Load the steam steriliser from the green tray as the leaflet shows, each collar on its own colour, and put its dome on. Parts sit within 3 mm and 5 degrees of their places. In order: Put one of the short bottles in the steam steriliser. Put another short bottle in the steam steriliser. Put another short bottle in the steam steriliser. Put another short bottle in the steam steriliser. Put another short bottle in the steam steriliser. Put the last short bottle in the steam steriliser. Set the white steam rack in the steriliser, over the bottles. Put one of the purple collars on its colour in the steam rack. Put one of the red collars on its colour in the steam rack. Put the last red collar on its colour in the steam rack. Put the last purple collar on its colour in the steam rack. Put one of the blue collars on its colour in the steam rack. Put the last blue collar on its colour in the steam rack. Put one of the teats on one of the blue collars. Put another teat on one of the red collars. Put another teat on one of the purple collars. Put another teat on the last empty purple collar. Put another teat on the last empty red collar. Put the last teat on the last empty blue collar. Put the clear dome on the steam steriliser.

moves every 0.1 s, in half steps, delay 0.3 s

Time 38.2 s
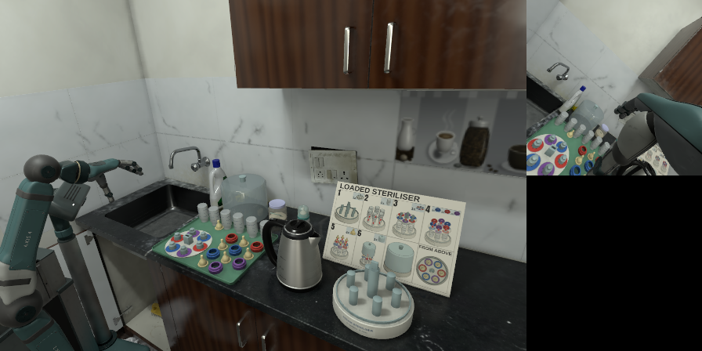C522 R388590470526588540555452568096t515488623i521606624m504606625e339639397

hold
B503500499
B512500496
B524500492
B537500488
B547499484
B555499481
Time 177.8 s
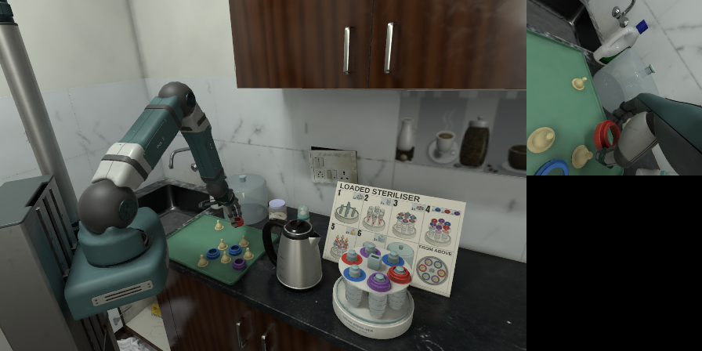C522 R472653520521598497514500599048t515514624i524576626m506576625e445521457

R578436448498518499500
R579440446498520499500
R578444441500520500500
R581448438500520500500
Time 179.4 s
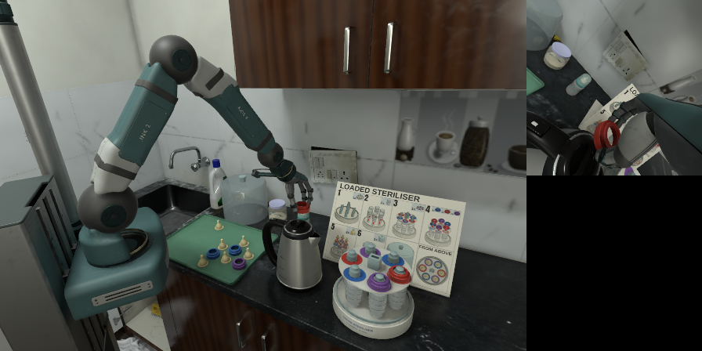C522 R535619467515598486569500573048t515514624i524576626m506576625e460501419

R573532417499520497500
R570540422501518498500
R560546431500516500500
R549546447500512500500
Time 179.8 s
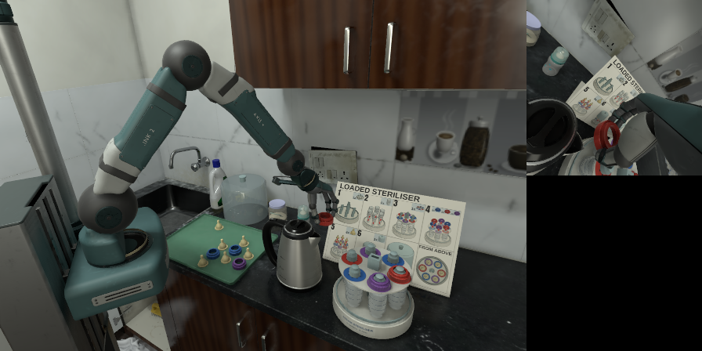C522 R548623452513598484578501563048t515514624i524576626m506576625e469506415

R533538464501508498500
R518528478
R508516490
R501506496500500500500
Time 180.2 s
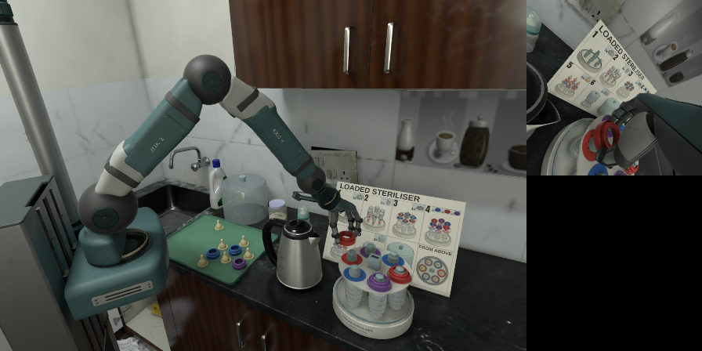C522 R560632439511598482584501554048t515514624i524576626m506576625e478513412

hold
hold
hold
hold
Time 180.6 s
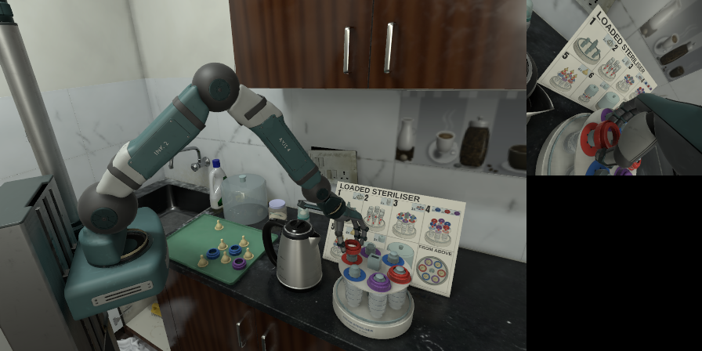C522 R561635437511598482585500553048t515514624i524576626m506576625e479515412

hold
R504506501
R506512502
R504524501
R500530500t499511499
R500530500
R500524500
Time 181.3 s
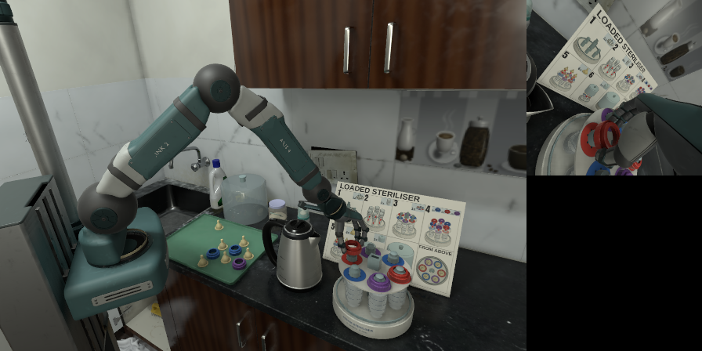C522 R562637438511598482585500553048t515514624i524576626m506576625e481517412

R500520500
R500514500
R500508500
hold
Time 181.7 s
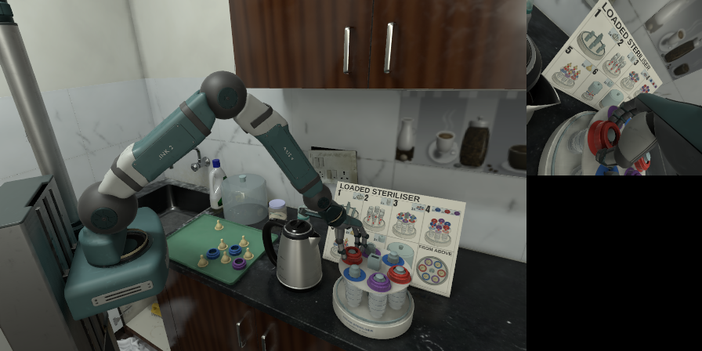C522 R562643438511598482585500553048t514513624i524576626m506576625e483520413

hold
Rt502511499
hold
hold
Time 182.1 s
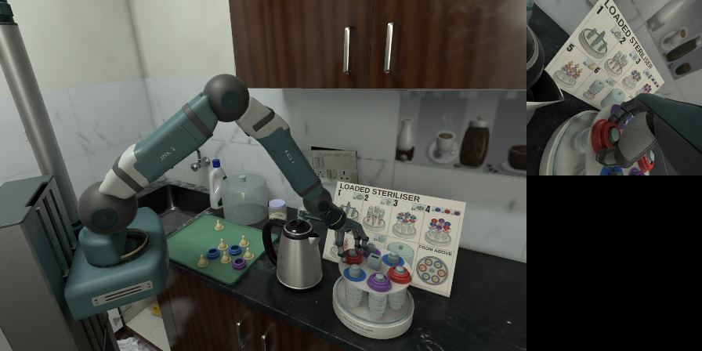C522 R562644438511598482585500553048t514513624i524576626m506576625e484521413

Rt500506500i500497500m500497500
R500498500t499500500i500499500m500501500
Rt499498500i500502500m500502500
Rt499496500i500504500m500504500
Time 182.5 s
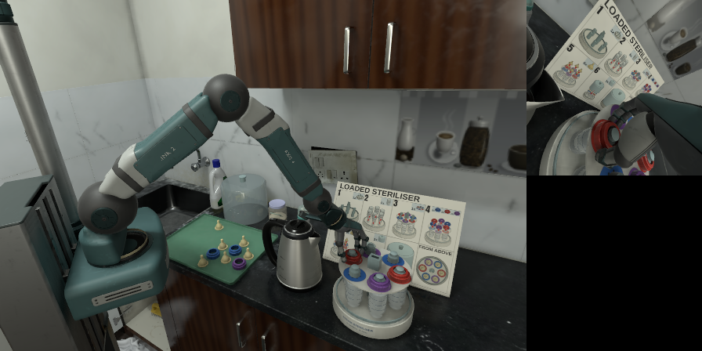C522 R562644438511598482585500553048t515513624i524576626m506576625e484521413

Rt500495500i500508500m500507500
Rt500497500
Rt501500500m500503500
R500492500i500501500
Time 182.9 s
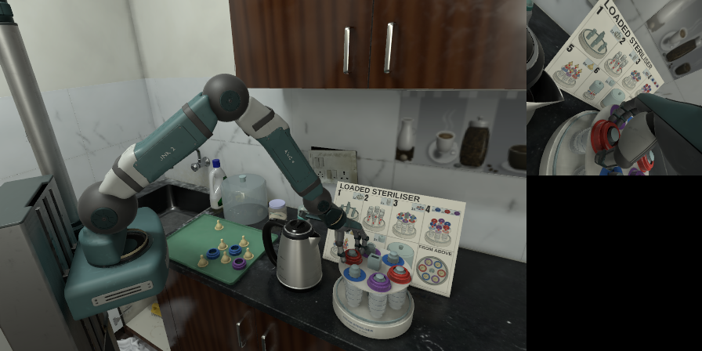C522 R562644438511598482585500553056t514509624i524580626m506581625e484521413

R500480500t501500500i500501500m500502500
R494460498
R488444498
R464438501
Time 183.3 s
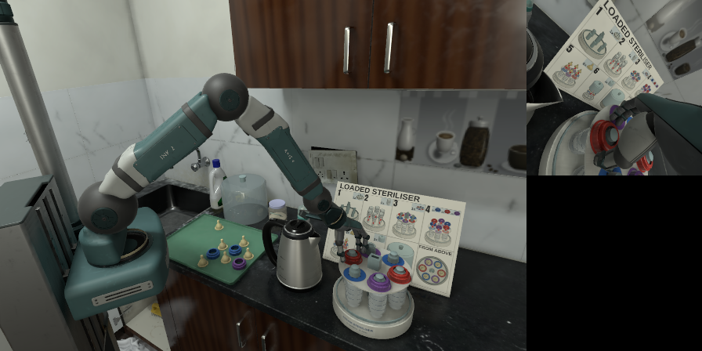C522 R562642438511598482585500553060t515509624i524584626m506584625e483520413

R432446503502498501500
R409456508504498501500
R398462515506500502500
R396468521509500505500
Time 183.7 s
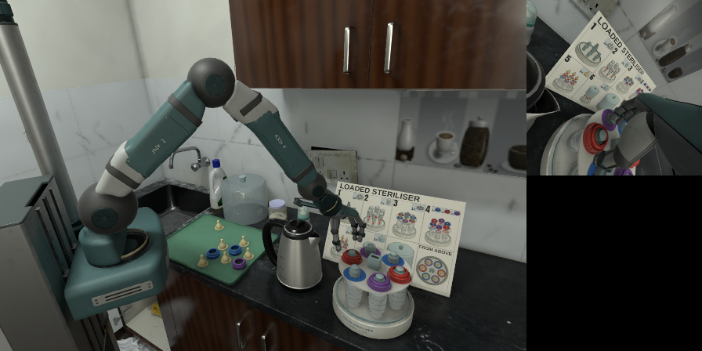C522 R554630438511598483584500554062t515508624i524585626m506586625e474509411

R398472528509500505500
R398476534511500506500
R399480539513500506500
R400484543512500508500
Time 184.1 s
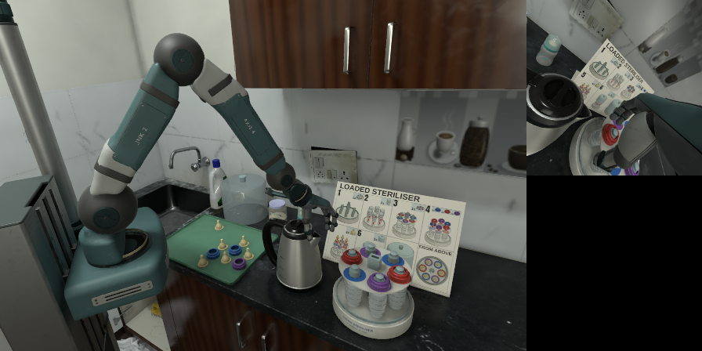C522 R533623442510599489584498554062t515508624i524585626m506586625e460498410

R400488548514498509500
R401494552514498509500
R402500556516496509500
R405508559515496511500
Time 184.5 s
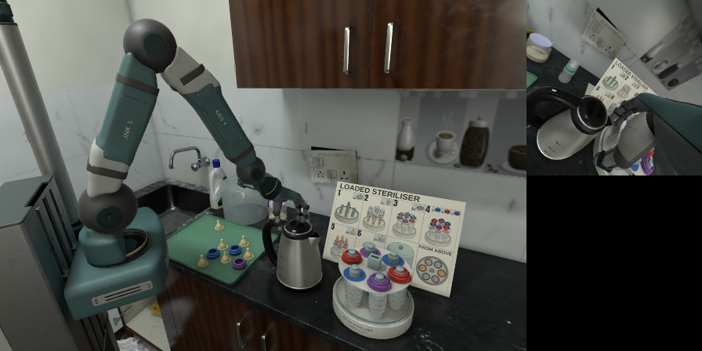C522 R512620450506600498584496555062t515508624i524585626m506586625e448492410

R408518563513494511500
R412532564513494513500
R418546564513494513500
R427560563513494513500
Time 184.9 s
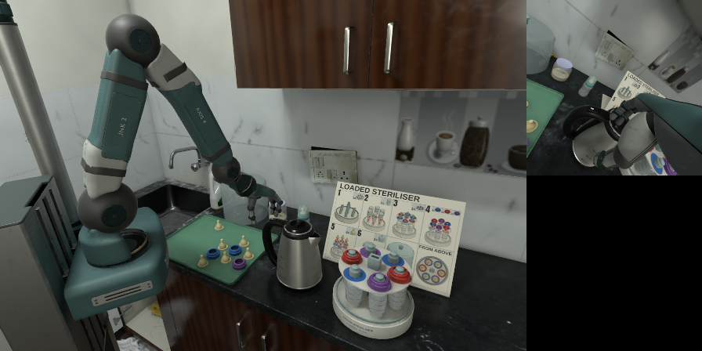C522 R491622463499600509582496557062t515508624i524585626m506586625e441491413

R435574559511496510500
R446588550510498509500
R457596543510500509500
R466604533508502509500
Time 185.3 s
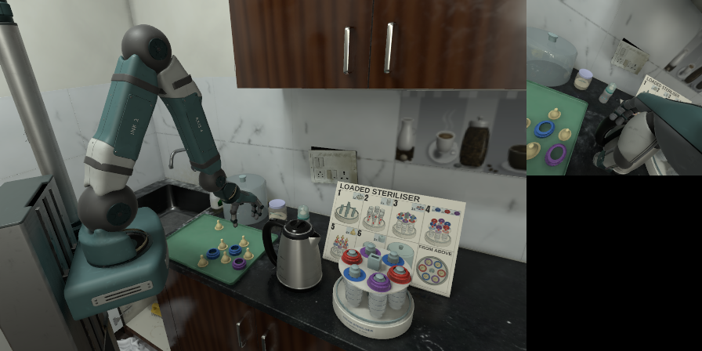C522 R478633474491598516580498560062t515508624i524585626m506586625e446497427

R477608524506502508500
R484602516504502506500
R491590510503502503500
R494570504
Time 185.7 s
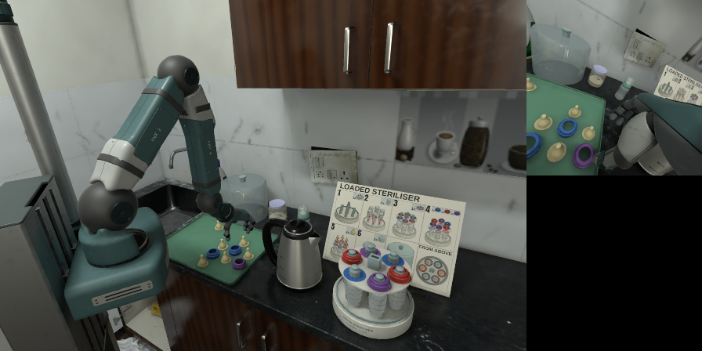C522 R471653481485597520581500559062t515508624i524585626m506586625e455515446

R497548501502502501500
R500526500
R501510498
hold
